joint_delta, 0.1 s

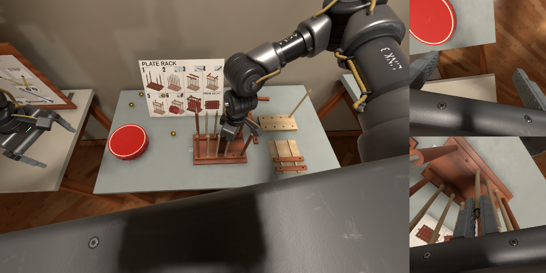R joints 94 22 -117 124 -67 -11 138, 398 -163 1013, 0 1 -100, -78 62 0, 9. L joints 119 59 -122 129 -75 7 -143, 402 380 1133, 0 0 -100, -87 50 0, 110. Torso joints 895. Base. Head -11 61. Camera 115 -12 1573, 47 -9 -88, -18 -98 0

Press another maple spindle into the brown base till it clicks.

R506500503504497505505491 L499501500502501498501500 B500500500
